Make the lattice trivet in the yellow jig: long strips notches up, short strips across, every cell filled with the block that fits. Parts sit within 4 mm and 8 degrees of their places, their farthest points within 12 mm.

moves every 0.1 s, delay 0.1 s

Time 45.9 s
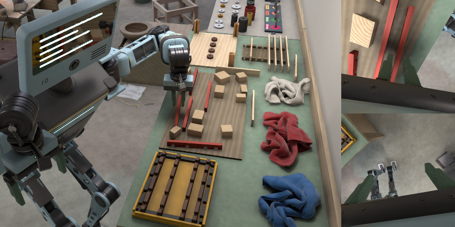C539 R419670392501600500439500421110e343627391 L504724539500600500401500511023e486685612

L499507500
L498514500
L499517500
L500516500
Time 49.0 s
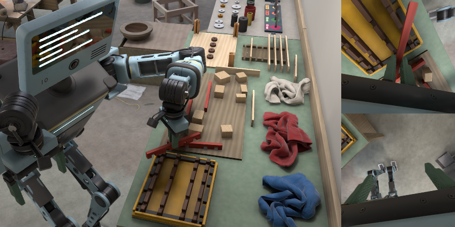C539 R419670392501600500439500421110e343627390 L498713466500600501457499590010e517674542

L497500447499521500500
L497500447500522500500
L497500446500522499500
L497502447499521499500
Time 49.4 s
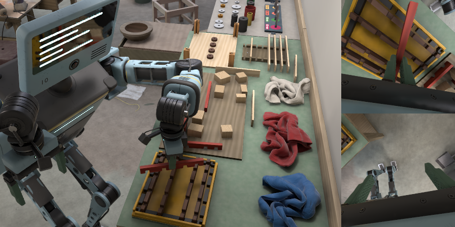C539 R419671392501600500439500421110e343627390 L496713443500600501488499599010e512674519

L497505447499521500500e476499455
L498510452499519500500e475500459
L498514458499517499500
L499516472499511499500
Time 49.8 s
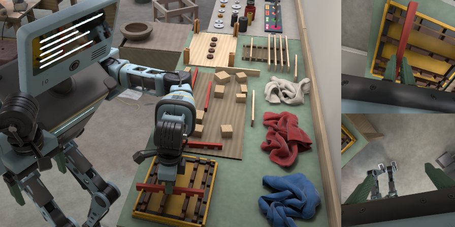C539 R419670392501600500439500421110e343627390 L494716421500600501518499598010e502674499

L501516486499505500500
L502509496499502500500
hold
L501500500
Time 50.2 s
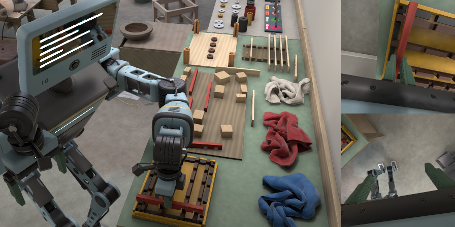C539 R419671392501600500439500421110e343627390 L494722416500600500526500597010e497677492

hold
hold
L500501501
L500503501500500501500
L500505501
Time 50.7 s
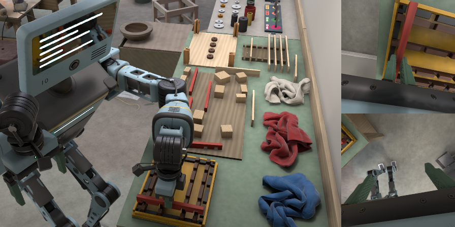C539 R419671392501600500439500421110e343627390 L494722416500600500526500597010e498677492

L500507500
L500510500
L500512500
L500514500
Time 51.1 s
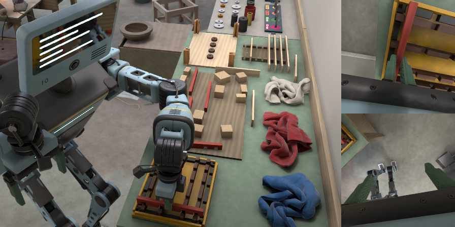C539 R419671392501600500439500421110e343627390 L494725416499600500526500597010e498679493

L501516500
L501517500
L500514500
L500506500
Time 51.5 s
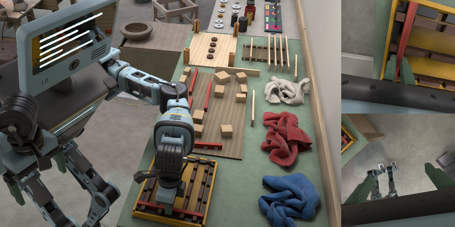C539 R419670392501600500439500421110e343627390 L494730416499600500526501597010e499682493

L500501500
L500500500
hold
hold
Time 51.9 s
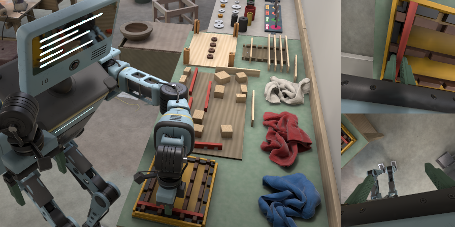C539 R419671392501600500439500421110e343627390 L494730416499600500526500597010e499682493

L500500500500499499510
L500500500500500499507
hold
L501500500500500500500
L501500500
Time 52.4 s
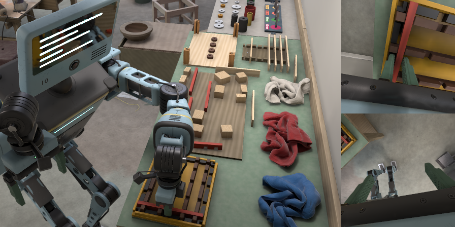C539 R419671392501600500439500421110e343627390 L494730416500600500526500597017e499682493

hold
hold
L499496500
L500491500e499491500
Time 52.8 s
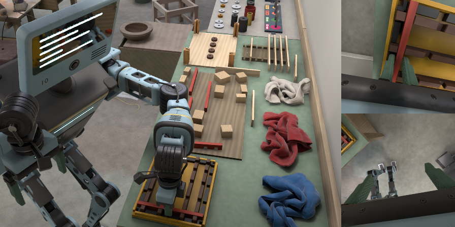C539 R419670392501600500439500421110e343627390 L494730416500600500526500597017e499682493

L500484500
L500479503500499500500
L502477520500492500500
L507479538500485500504
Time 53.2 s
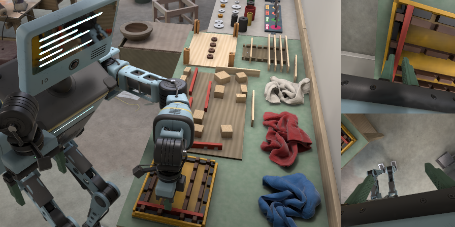C539 R419671392501600500439500421110e343627390 L494723417500600500524500597017e498678493

L510486551500480500500
L509493555500478500500e528497553
L509498556500478501500e524498553
L509499556501478501500
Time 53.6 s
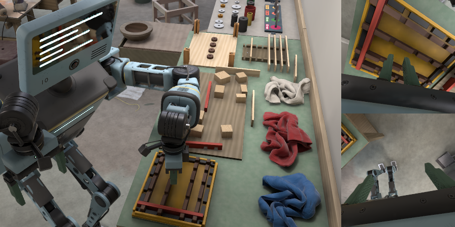C539 R419671392501600500439500421110e343627390 L498718439500600499495501600021e509676511

L509500557501478501500
L509501558500478500500
L509501557500478500500
L509501557501477501500e503499556
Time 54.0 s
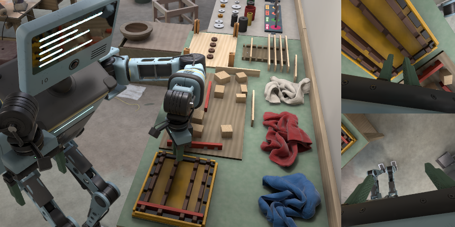C539 R419671392501600500439500421110e343627390 L502717463501600499463501593021e517677534

L509501556501477501500
L509500556501478500500
L509501557501478500500
L509501556500478501500
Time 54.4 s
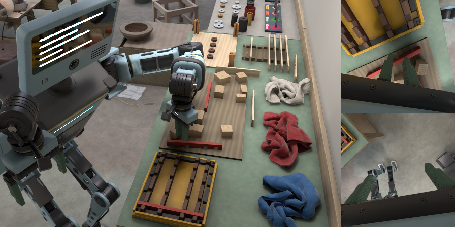C539 R419671392501600500439500421110e343627390 L506717487501600500435501576021e517678559

L509501556500478501500
L509500556501479500500
L508501556501478500500
L508503555500478500500
